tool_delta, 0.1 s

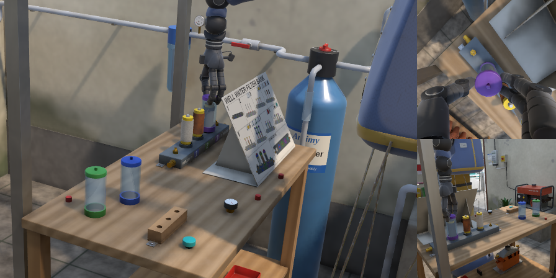R 57 627 2134, 1 100 1, 39 0 -92, 49, tips 0 -34 176, 15 37 178, -15 38 178. Base. Camera 798, 3 35 94, 100 -8 0

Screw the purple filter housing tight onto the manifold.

R499501500500500548485t500517496i500486497m500485497 B500500500
